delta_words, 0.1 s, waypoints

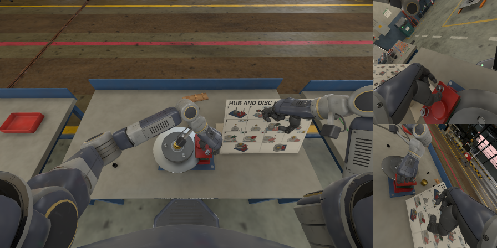R 308 444 278, 0 100 0, -71 0 70, 16, tips 17 25 107, 17 69 108, 6 43 74, -10 40 66, -21 39 60. L 97 602 248, 0 100 0, -90 0 44, 15, tips 15 -26 124, 15 -68 126, 6 -43 74, -10 -39 65, -22 -39 59. Base. Head 0 57. Camera 756, 0 84 54, 100 0 0

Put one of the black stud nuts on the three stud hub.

R right 0 tipaway 0 open 1t500499500i500500500m500500499r500500499l499500500 L up 17 ccw 1 open 1t500500500i500500500m500500499r500499501l500500500 B500500500 E498498
